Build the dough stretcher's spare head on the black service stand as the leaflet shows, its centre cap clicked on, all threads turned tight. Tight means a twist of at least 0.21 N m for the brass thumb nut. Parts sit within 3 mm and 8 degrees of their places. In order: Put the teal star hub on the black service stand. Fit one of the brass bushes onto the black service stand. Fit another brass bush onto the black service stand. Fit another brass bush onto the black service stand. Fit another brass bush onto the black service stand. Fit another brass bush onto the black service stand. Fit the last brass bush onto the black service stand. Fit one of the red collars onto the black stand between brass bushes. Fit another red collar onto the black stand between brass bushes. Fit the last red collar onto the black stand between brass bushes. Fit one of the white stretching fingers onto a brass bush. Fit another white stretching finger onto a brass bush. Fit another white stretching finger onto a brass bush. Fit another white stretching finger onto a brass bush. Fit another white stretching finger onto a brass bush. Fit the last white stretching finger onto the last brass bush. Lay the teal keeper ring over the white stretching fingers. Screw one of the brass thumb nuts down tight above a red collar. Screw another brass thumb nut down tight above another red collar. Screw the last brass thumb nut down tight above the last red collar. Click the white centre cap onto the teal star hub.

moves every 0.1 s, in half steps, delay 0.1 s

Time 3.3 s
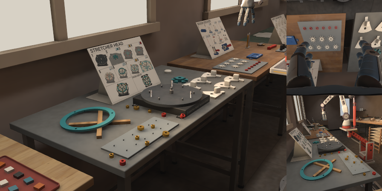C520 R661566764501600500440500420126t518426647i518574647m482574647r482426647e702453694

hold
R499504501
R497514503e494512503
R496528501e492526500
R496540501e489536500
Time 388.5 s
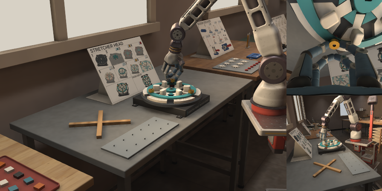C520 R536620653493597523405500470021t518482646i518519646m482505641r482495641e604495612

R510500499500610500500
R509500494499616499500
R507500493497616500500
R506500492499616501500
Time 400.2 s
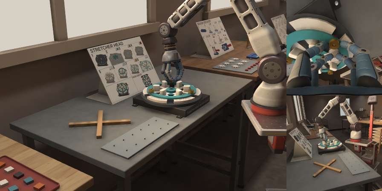C520 R539621645513597479586500552033t519476646i518524647m482511643r482489643e597501622

R500496503500484500500m500510503r500490503
R501488504500464500500m500507502r500493502
R503484506500434500500
R504482507500408500500m500502501r500498501
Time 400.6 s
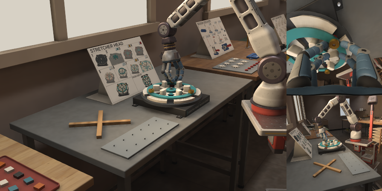C520 R539619646515597481578500562032t519476646i518524647m482521646r482479646e596501622

R506486509500396500500
R504488510501394501500r500499500
R503494511501392501500m500501500
R500498511501392501500
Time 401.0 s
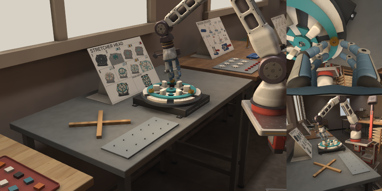C520 R540616648524597496515500599032t519476646i518524647m482523647r482477647e596500618

R497500511500394500500
R493500510500394500500
R491500508501392501500
R493500507501392501500
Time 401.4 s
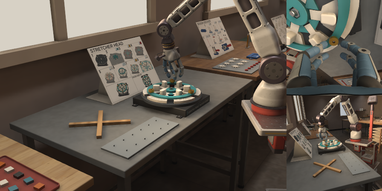C520 R539616652517597516430501572032t519476646i518524647m482524647r482476646e600497613

R490506504501392501500
R489512503501394501500
R489514500501396501500
R490516498501398501500
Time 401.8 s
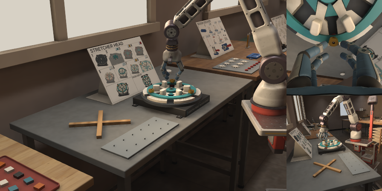C520 R537617653502597523400500509032t519476646i518524647m482524647r482476646e604495611

R493514499503416500500
R494510500501444501500i500499500m500499500
R497506500500470500500t500504500i500495500m500496500r500504500
Ri500495500m500495500
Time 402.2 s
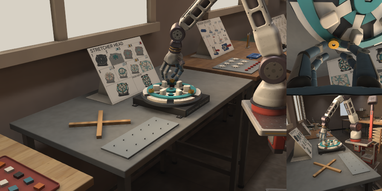C520 R534620652487597520415499447031t519476646i518523647m482524647r482476646e606494612

Rt500504500i500495500m500495500r500504500
Rt500499500i500499500m500495500r500504500
Rt500501500i500497499m500498500r500501500
Rt500512496i500482493m500485494r500515494
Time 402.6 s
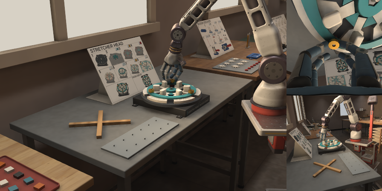C520 R534621652487597520416500446026t519478647i518520647m482518647r482481646e606494612

Rt500522491i500469485m500472486r500528487
Rt500526487i500463479m500469481r500531482
R500500500500514500500m500479487r500521487
R503500500500534500500t500527487i500462478m500478487r500522487
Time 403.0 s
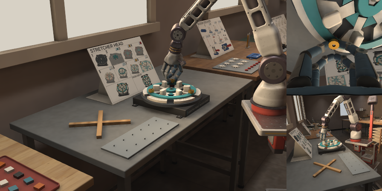C520 R534621652487597520415500447021t519481646i518518646m482505641r482495641e606494612

R506500500500558500500i500462479
R508500500499582499500
R510500502497598500500
R510500499499606501500
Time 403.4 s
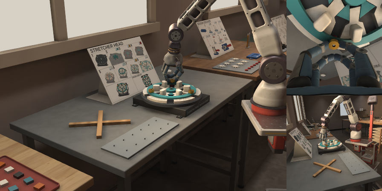C520 R536621653499597524400500493021t519481646i518518646m482505641r482495641e602496612

R510500496500608500500
R509500492499610499500
R507498490499610499500
R504500490499610499500
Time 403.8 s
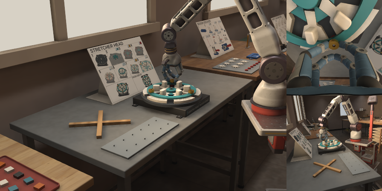C520 R539621652516597518426500568021t518481646i518518646m482505641r482495641e597499614

R503500489499608499500
R500498489499608501500
R497498489499610501500
R496498487497610500500
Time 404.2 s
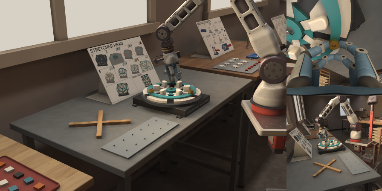C520 R541621649524597500499500600021t518481646i518518646m482505641r482495641e594501619

R492498489499610499500t500524489i500466482m500482490r500518490
R490498490500610500500t500521491i500468485m500485492r500515492
R490498493499592501500t500519492i500471487m500487494r500513494
R492498497499564501500t500518493i500472488m500488495r500512495
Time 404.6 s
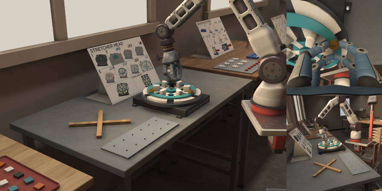C520 R540621646517597483571500570021t518481646i518518646m482505641r482494641e596501622

R493498499499538501500t500517493i500474488m500490495r500511495
Rt500516494i500475490m500491496r500509496
Rt501515495i499477491m500492497r500508497
Rt501514495i499478491m500494497r500507497
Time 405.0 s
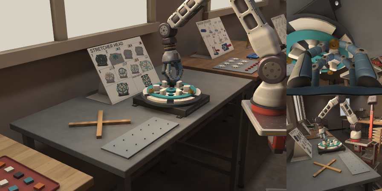C520 R539621645513597479586500552022t518481646i518519647m482505642r482494642e597501622

Rt501513496i499479492m500495498r500505498
R500500500500500500500t500512496i499480493
hold
Rt500513495
Ri499480492
Rt500508497i499488496m500497499r500503499
Rt500501500i500498500m500499500r500501500
Rt500499500i500501500m500501500r500499500
hold
Rt500499500m500501500r500499500
